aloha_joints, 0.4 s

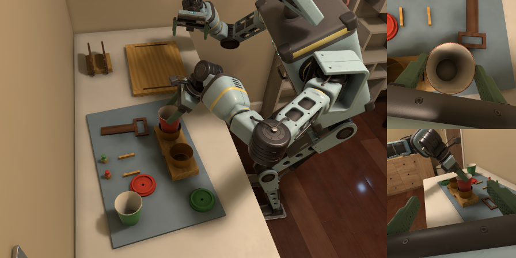R joints 57 30 -3 121 -75 70 -39, 465 -134 269, 16 98 -7, 99 -16 7, 110. L joints 120 47 -87 119 -122 80 70, 565 181 159, 57 -4 -82, -8 -100 0, 76. Torso joints 345. Base. Camera 631 1048 1006, -12 -67 -73, -99 12 5
[2.103, 0.814, -1.510, 2.079, -2.127, 1.396, 1.226, 0.69, 0.988, 0.530, -0.057, 2.110, -1.309, 1.223, -0.686, 1.00, 0.345, 0.000, 0.000, 0.000]

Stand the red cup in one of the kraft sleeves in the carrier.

[2.035, 0.816, -1.572, 2.086, -2.243, 1.335, 1.273, 0.68, 0.987, 0.530, -0.057, 2.109, -1.308, 1.223, -0.687, 1.00, 0.345, 0.000, 0.000, 0.000]
